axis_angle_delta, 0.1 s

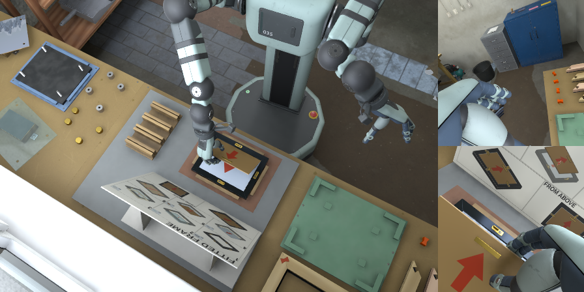R 540 -38 104, -33 32 -89, 92 -10 -38, 23, tips 13 22 105, 20 58 106, 5 58 105, -8 35 51. L 439 386 384, 38 18 -91, 43 -90 0, 81, tips 13 10 103, 18 -89 104, 3 -89 105, -11 -90 102. Base. Camera 934 213 1265, -33 -21 -92, -41 91 -6

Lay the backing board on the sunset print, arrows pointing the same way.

right position: 1.2 -0.1 -2.3; rotation: -0.95 -0.02 0.31 6.4; gripper: 2.7; thumb: 0.0 -0.2 0.0; index: 0.0 0.1 0.0; middle: 0.0 0.2 0.0; ring: 0.0 -0.1 0.5
left position: 0.0 0.0 0.0
base: 0.0 0.0 0.0
